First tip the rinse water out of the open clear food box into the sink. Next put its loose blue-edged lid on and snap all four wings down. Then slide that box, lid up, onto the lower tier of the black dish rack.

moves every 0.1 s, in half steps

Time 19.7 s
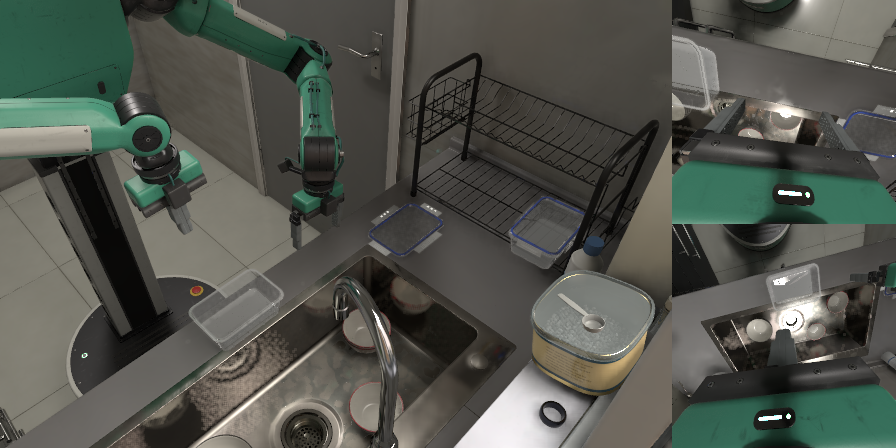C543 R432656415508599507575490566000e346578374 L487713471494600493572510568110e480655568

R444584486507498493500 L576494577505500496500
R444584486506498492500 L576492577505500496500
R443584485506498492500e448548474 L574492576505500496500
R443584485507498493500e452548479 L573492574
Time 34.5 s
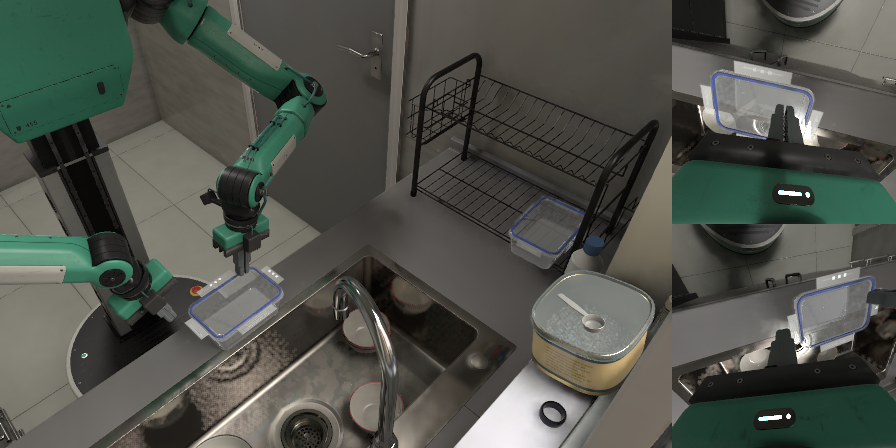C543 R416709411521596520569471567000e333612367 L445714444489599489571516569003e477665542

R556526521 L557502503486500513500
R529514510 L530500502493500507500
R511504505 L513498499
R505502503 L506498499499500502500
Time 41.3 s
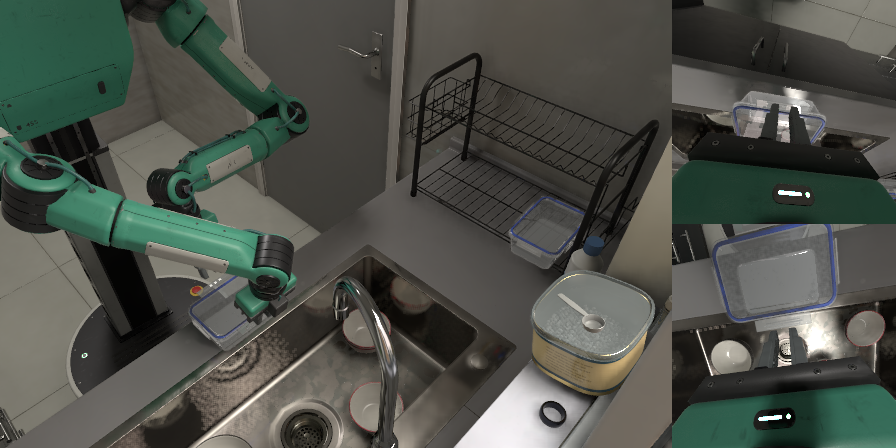C543 R459716415479596521570500571016e384628409 L427717445521596480571499571016e465676534

R494534501 L500534500
R493532503 L501532498e501500503
R491532503 L501530498
R491528503 L502528497
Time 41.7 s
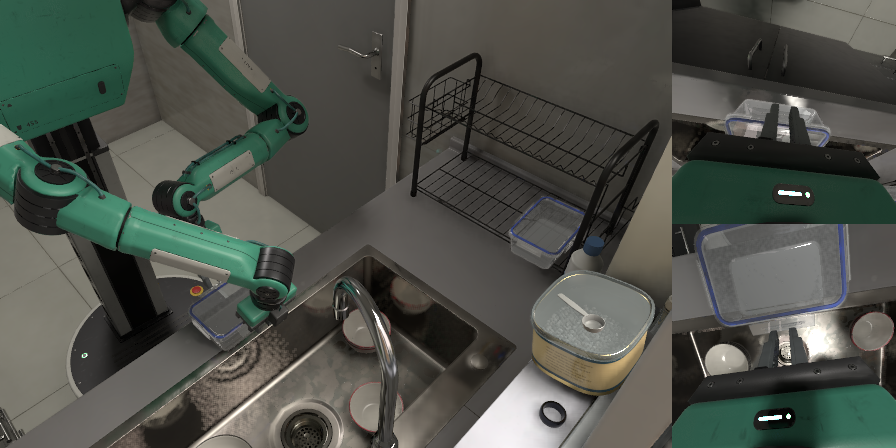C543 R459724416479596521570500571016e385633414 L428725445520596480571499570016e464676535

R489518505 L503520495
R489510509 L506510492
R486504510 L507502490
R485500511 L507500490
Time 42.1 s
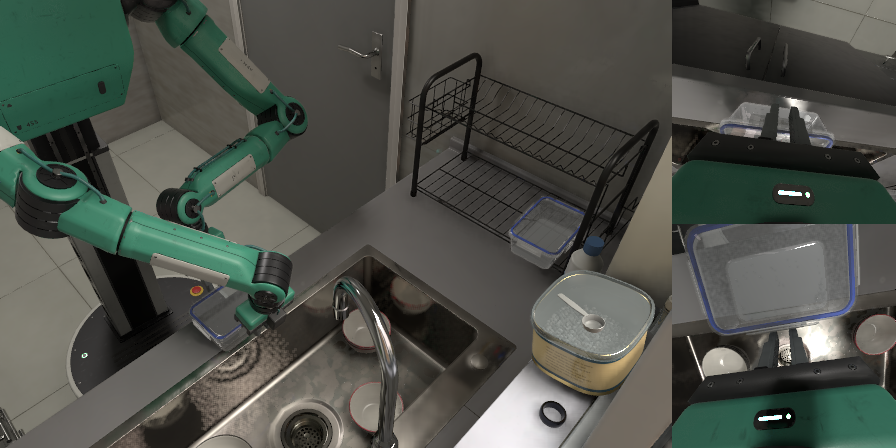C543 R457727417479596521570500571016e384635413 L429728443520596480571499570016e464677535

R485498514 L510498490
R484500516 L512496486
R484500516 L515496486
R483500517 L515496486
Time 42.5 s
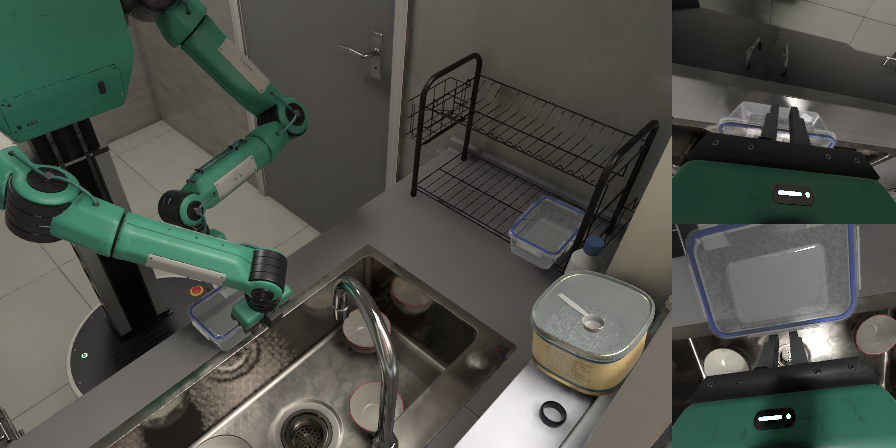C543 R456727417481596519571500570016e382634410 L430728442519596481572500570016e464677534

R484502520 L516494484
R482504522 L519494484
hold
R481504524
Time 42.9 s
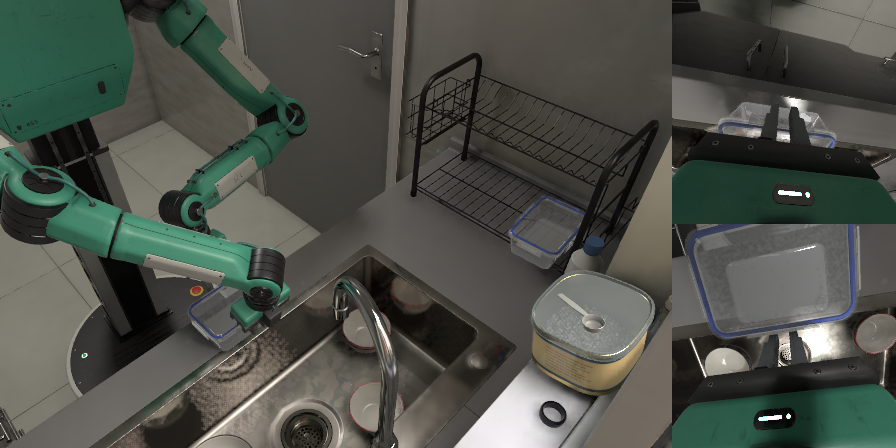C543 R456727417482597519571500570016e381633408 L430728442518597482572500569016e464677534

hold
hold
R490504515 L511494491
R499502509 L503494499493498493540
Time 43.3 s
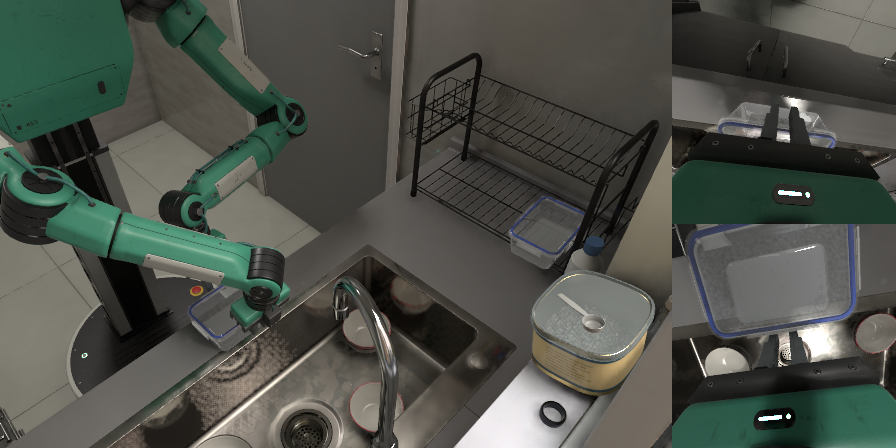C543 R456727417482596519571500570016e382633409 L430728442518597482572500570016e464677534

R508496498 L492494509493498493540
R515482486 L482496519493500493540
R513456482 L483498517489500488540
R501434484500500500540 L491494506481500482540
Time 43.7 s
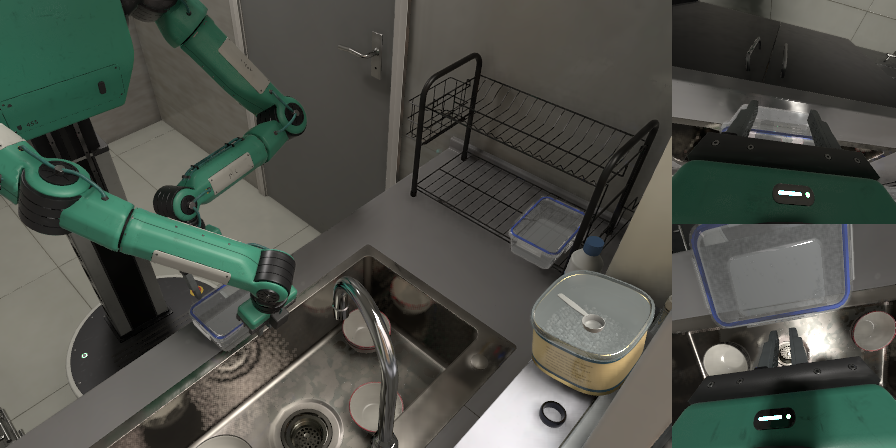C543 R459723415479596521571500571016e385633414 L428727445524594476571500570085e463678537

R476428464500500500540 L494494501477500477525e497502515
R451436444500500500540e457444414 L494494501475500476500
R433450432500500500540 L497494501482500480500
R427462430502500501540 L497494501491500489500
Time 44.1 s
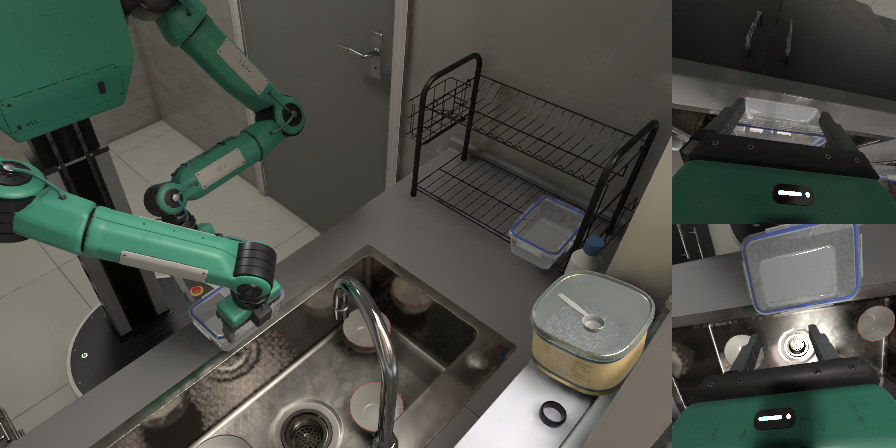C543 R451710405480596520570500571081e376621396 L427726445538585462571500570110e462679540

R426466424502500501529 L496496502495500494500
R424466423
R425466426 L499500502498500499500
R425466426
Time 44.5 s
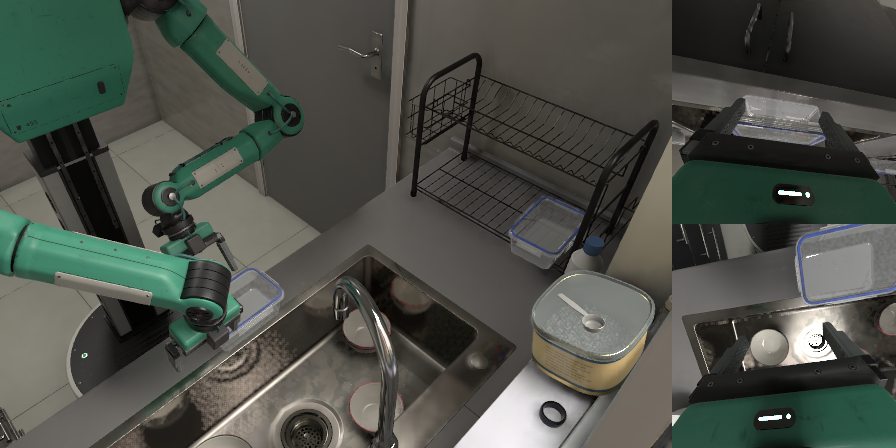C543 R436703389480596520570500571110e361615381 L427726445540582460571500570110e461679541

R425468426e436470456
R430470429
R445474445
R463482465
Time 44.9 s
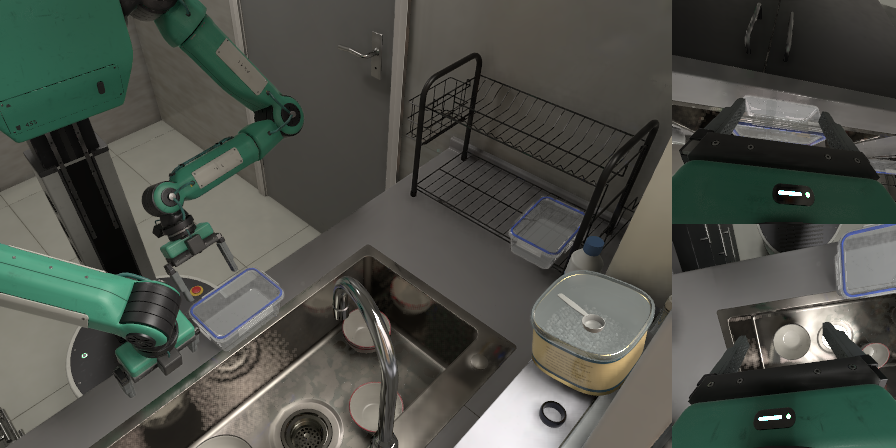C543 R422697374480596520570500571110e347609373 L427726445540582460571500570110e461679541

R481490485
hold
L499498502
hold
